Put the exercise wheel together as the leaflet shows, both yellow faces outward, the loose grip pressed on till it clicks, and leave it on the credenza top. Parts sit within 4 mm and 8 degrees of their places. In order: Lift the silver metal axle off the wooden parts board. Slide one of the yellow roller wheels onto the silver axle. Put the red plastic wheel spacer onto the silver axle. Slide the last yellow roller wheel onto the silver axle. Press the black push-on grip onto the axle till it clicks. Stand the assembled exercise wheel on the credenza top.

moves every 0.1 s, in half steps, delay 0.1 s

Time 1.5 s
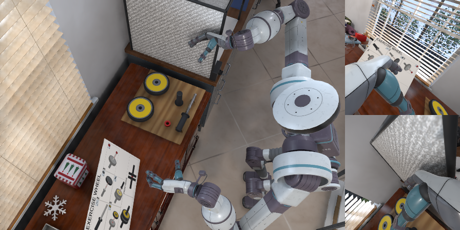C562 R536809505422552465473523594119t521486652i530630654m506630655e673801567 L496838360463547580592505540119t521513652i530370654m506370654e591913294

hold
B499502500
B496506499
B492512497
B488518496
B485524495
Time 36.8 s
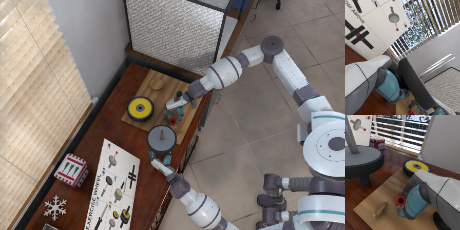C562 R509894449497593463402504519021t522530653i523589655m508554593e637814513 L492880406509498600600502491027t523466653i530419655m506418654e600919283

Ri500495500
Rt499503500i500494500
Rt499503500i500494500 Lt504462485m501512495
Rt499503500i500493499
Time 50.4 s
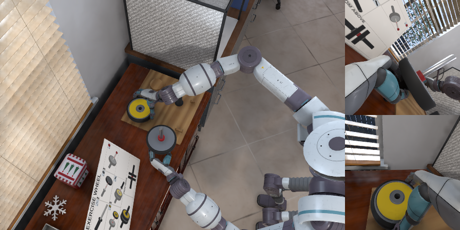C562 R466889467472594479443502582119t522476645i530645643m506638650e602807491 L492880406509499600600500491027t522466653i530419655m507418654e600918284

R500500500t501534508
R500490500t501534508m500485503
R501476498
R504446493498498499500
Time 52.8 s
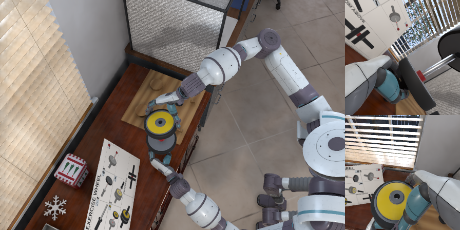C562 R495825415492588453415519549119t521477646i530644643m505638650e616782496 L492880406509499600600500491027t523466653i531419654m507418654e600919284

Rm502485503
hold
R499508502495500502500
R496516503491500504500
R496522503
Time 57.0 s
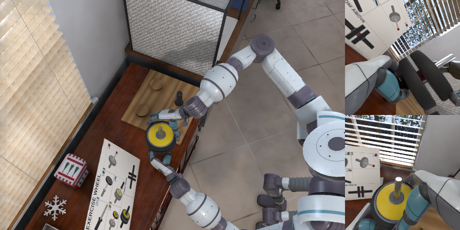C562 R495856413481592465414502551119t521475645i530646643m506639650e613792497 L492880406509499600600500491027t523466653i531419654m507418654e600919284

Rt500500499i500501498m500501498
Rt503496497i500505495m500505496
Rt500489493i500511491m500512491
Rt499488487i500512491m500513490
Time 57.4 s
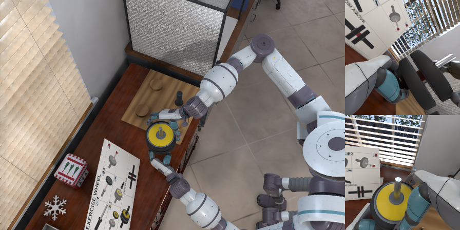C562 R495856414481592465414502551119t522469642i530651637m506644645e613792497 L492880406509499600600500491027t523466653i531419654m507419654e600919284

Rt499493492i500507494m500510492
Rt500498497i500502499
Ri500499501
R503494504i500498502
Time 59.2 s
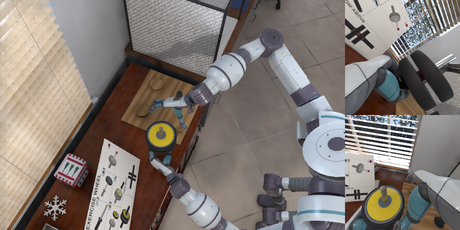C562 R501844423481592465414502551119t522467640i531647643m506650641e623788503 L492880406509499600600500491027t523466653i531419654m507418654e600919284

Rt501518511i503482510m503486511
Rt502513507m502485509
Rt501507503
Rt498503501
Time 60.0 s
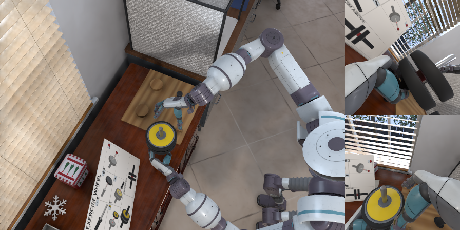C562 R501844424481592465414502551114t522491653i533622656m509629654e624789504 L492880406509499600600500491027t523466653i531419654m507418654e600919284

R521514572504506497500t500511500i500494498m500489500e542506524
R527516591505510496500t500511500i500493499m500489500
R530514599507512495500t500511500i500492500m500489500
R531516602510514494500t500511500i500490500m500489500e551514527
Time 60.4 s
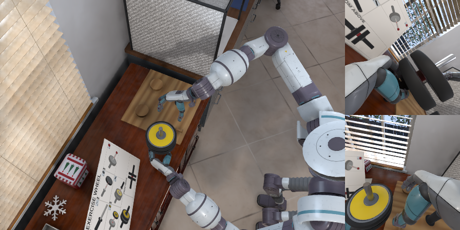C562 R506847442482594470417502556085t522507653i533613655m509613654e634792509 L492880406509499600600500491027t523466653i531419654m507418654e600919284

R528516602511514492500t500511500i500490500m500489500e549510523
R529520601511514492500t500511500i500489500m500489500e544506519
R530528599511514492500i501489500m500489500
R527532595513516493500t500501500i500495500m500495500
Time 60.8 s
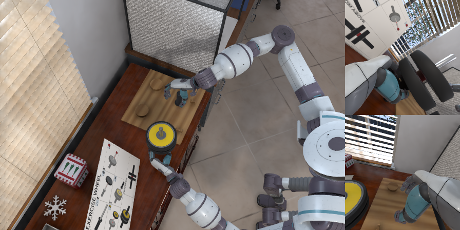C562 R512851461484596478423502563062t522519653i533601655m509601655e644794514 L492880406509499600600500491027t523466653i531419654m507418654e600919284

R525544587513516493500t500501500i500495500m500495500
R519544568511512492500t500501500i500498500m500498500e519508507
R513536545507508495500t501512498i500493499m500493498e508502502
R506520523505506498500t500501500i500499500m500499500e500502500
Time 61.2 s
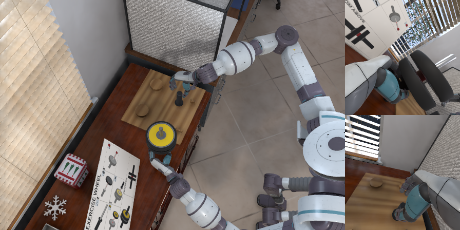C562 R517860478487598486429501570053t522521653i534595655m509595655e648797516 L492880406509499600600500491027t523466653i531419654m507418654e600919284

R502510510e497506501
R501502503t499495501
hold
hold
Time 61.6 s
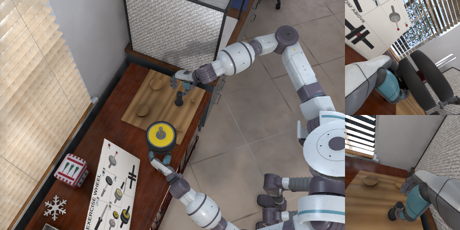C562 R517861480487598488430500572052t521522653i533594655m509594654e648797516 L492880406509499600600500491027t523466653i531419654m507418654e600918284

R503514499
R503534499
R504556500
R502568501e494514499
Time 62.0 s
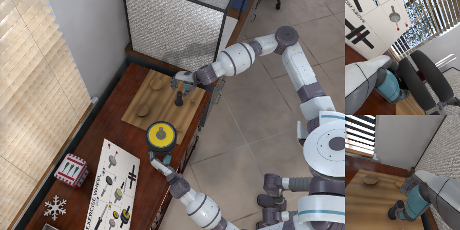C562 R518866480487598488430500572052t521522653i533594655m509594654e648800516 L492880406509499600600500491027t523466653i531419654m507418654e600918284

R500574500 Le497506501
R500574500e489522499 Le500498500
R498568499500500500500e488526501
R502574501e487528500
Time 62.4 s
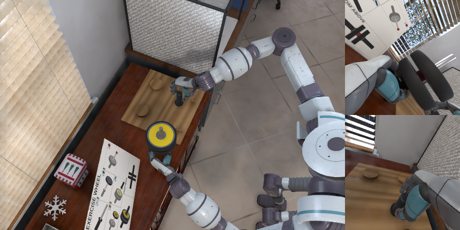C562 R518881480487598488430500572052t521522653i533594655m509594654e646804516 L492880406509499600600500491027t523466653i531419654m507418654e600919284

R500550500e492514498
R500530500
R500510500
hold
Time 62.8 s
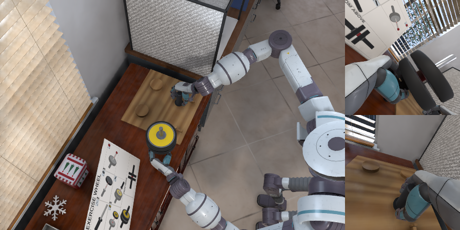C562 R518890480487598488430500572052t521522653i533594655m509594654e644806516 L492880406509499600600500491027t523466653i531419654m507418654e600919284

hold
R500500500
Rt500503500i500498500m500498500
R500502500t500506500i500495500m500495500
Rm500495500
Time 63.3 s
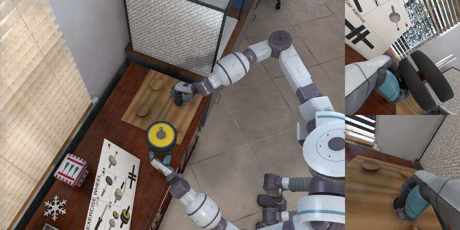C562 R518890480487598488430500572047t521524653i533592655m509592654e644806516 L492880406509499600600500491027t523466653i531419654m507418654e600919284

R500502500t500505500i500495500m500495500
Rt500504500i500495500m500495500
Rt500504500i500495500m500495500
Rt500504500i500495500m500495500
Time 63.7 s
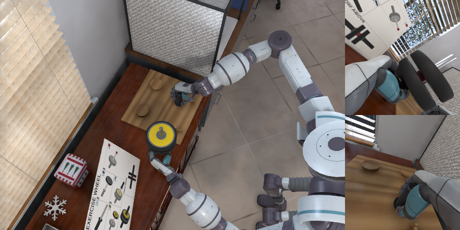C562 R518891480487598488430500572035t522530653i533585655m509586654e644806516 L492880406509499600600500491027t523466653i531419654m507418654e600919284

Rt500504500i500495500m500495500
Rt500504500i500495500m500495500
Rt500505500i500495500m500495500
Rt499500500i500495500m500500499
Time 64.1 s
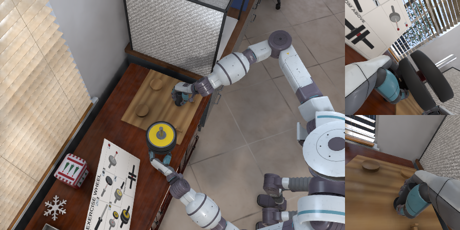C562 R518891480487598488430500572026t522533654i533579655m509581655e644806516 L492880406509499600600500491027t523466653i531419654m507418654e600919284

Rt500499500i500495500m500501500
Rt500508498i500497499m500496498
R500498500t502522494i499493497m499489497
R501490498t502523494i499493497
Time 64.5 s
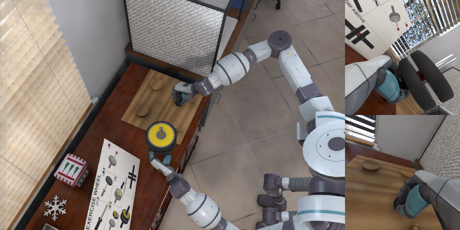C562 R518890480487598488430500572023t522535653i534577654m509580655e644806516 L492880406509499600600500491027t523466653i531419654m507418654e600919284

R499476497t502523493i498491497m499489496
R497450492t502526492i498489497m500486495
R494426486498500499500t502527491i498487496m500485494e504472497
R493408478t502529490i498486495m499484493e497466494 Le500500500
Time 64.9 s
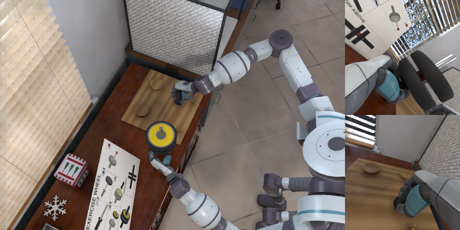C562 R517879478487598487431501572022t522536653i534577654m509580655e645803516 L492880406509499600600500491027t523466653i531419654m507418654e600919284

R490402472498500499500t503531489i498486495m499483493e493462492
R487398464496502498500t503533488i498485495
R487404460t503534487m499482492
R483404455497500496500t503536486i497484494m498481492e472456481 Lt507461485i498526490
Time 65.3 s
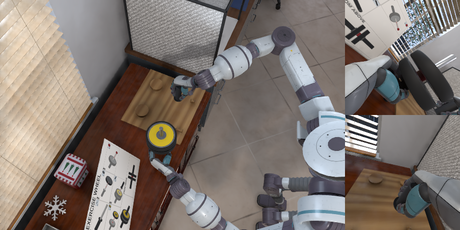C562 R515861472488598486431502573021t522536653i534576654m509580655e643796514 L492880406509499600600500491027t523466653i531419654m507418654e600919284

R480406451497500496500t504538485i497483493m498480491e467466481
R478408443496500498500e459478479
R478418439496502498500
R473422434496502498500
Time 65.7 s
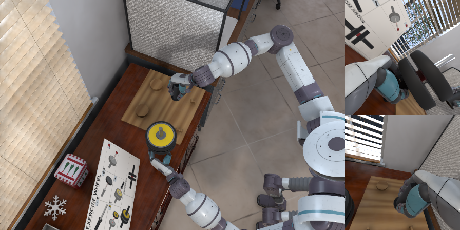C562 R510840459489598483432505573021t522537653i534576654m508580654e635790509 L492880406509499600600500491027t523466653i528419654m507419654e600919284

R472424429496500498500
R470430424495500497500e445458458
R467438420495502497500e441472458
R467446415496502498500e434484454
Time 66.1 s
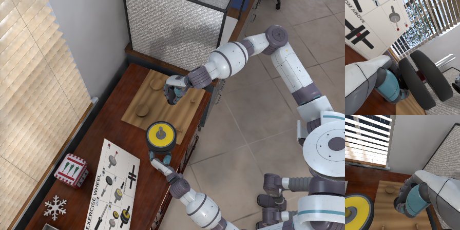C562 R503826443491598480433509573021t522537653i534576654m508580654e623782501 L492880406509499600600500491027t523466653i528419654m507418654e600919284

R466456410496500498500
R465468407495502497500
R462476404495502497500
R463490406495502497500e440482442
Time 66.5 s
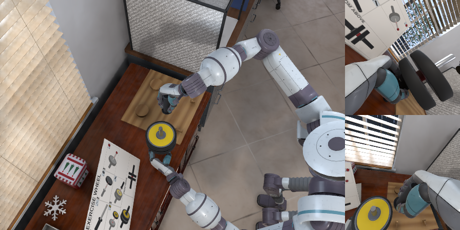C562 R497820426492597477434512574021t522537653i534576654m508580654e609779490 L492880406509499600600500491027t523466653i528419654m507418654e600919284

R465502415495500497500e445486445
R474508437494502499500e460494459
R484510458 Lt505461485
R491506482
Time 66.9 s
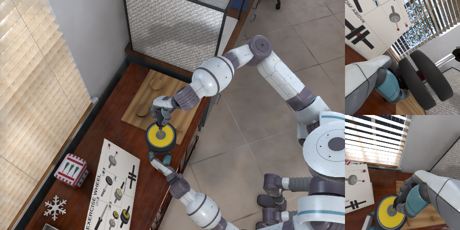C562 R491821412493596474435515574021t522537653i534576654m508580654e600778481 L492880406509498600600500491027t523466653i528419654m507419654e600919284

hold
hold
hold
R496510498503498495500
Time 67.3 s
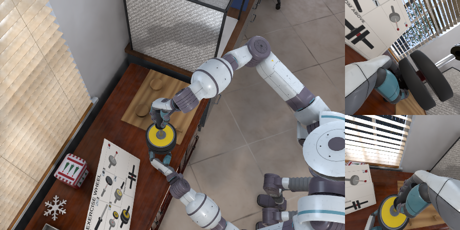C562 R491822411493596474434515574021t522537653i534576654m508580654e600778480 L492880406509499600600500491027t522466653i528419654m507418654e600919284

R492520498507498490500
R492524498507498490500
R496520498
R502512496
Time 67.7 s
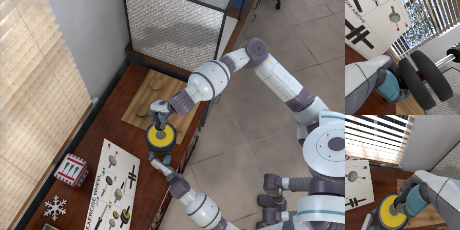C562 R490826410499597478434516574021t522537653i534576654m508580654e597779477 L492880406509498600600500491027t522466653i528419654m507419654e600919284

R505506494
R505504491
R504506493
R502508496
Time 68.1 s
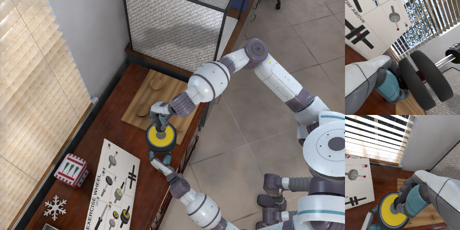C562 R491827409498597478434516574021t522537653i534576654m508580654e597779477 L492880406509499600600500491027t522466653i528419654m507419654e600919284

R499508502t503537485i496483494m500480491
R499506502
hold
Rt502531489i498485495m499482493
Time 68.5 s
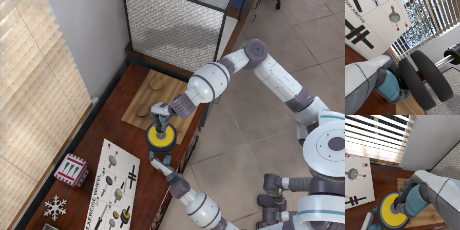C562 R491828409498597478434516574021t522537653i534576654m509580654e597780478 L492880406509499600600500491027t522466653i528419654m507418654e600919284

R500500500t501526492i498488496m499485494
Rt501526491
hold
hold
R499502502
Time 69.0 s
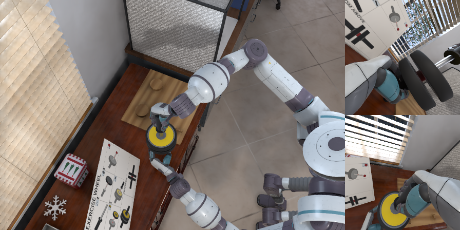C562 R491828409498597478434516574022t522536653i533576654m509580655e597780478 L492880406509499600600500491027t522466653i528419654m507418654e600919284

hold
hold
hold
R501500498507500504500
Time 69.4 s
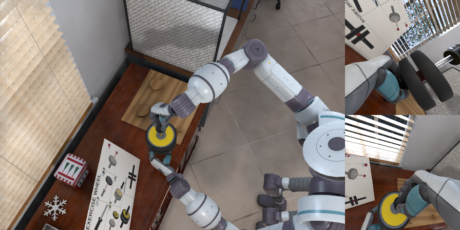C562 R491829409499597477434516574022t522536653i533576654m509580655e597780478 L492880406509499600600500491027t522466653i528419654m507418654e600919284

R502502496514500507500e498484490
R502508492520500508500
R502518492522500509500
R501540494516500508500
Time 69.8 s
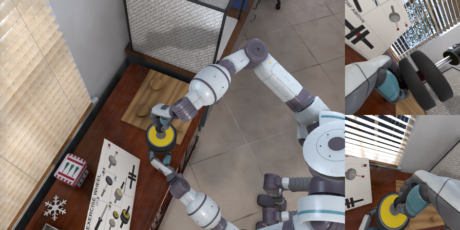C562 R491830409494599488434505575022t522536653i533576654m509580655e596777475 L492880406509499600600500491027t522466653i528419654m507418654e600919284

R501560498e493518501
R501566503e494520503
R501558503 Lt504461485i501526491m499512496
R500544500
